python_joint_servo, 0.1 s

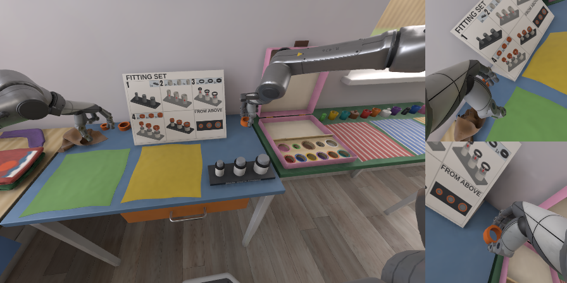R joints 104 68 -105 99 -104 49 -119, 668 -234 869, 1 0 -100, 100 0 1, 40, tips 14 22 134, 27 78 135, 7 78 135, -11 46 60. L joints 59 81 -51 113 83 -57 19, 652 341 883, 0 0 -100, -87 50 0, 67, tips 12 -10 134, 26 -93 136, 7 -93 135, -11 -44 71. Torso joints 544. Base. Head -8 42. Camera 138 -11 1249, 73 -10 -67, -14 -99 0
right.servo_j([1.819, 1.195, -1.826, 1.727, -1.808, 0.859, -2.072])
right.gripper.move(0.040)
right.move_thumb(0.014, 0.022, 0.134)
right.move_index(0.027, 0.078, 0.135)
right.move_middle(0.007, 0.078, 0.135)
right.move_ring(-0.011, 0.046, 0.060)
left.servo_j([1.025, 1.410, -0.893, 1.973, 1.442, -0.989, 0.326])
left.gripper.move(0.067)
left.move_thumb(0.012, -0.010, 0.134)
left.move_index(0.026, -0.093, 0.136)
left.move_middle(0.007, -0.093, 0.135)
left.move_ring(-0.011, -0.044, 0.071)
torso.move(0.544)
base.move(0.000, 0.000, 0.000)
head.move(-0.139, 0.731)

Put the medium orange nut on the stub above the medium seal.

right.servo_j([1.851, 1.240, -1.818, 1.869, -1.846, 0.912, -1.980])
right.gripper.move(0.025)
right.move_thumb(0.020, 0.067, 0.116)
right.move_index(0.023, 0.053, 0.127)
right.move_middle(0.006, 0.055, 0.127)
left.servo_j([1.025, 1.410, -0.893, 1.974, 1.441, -0.989, 0.327])
left.move_thumb(0.011, -0.009, 0.134)
left.move_ring(-0.011, -0.044, 0.070)
head.move(-0.136, 0.730)
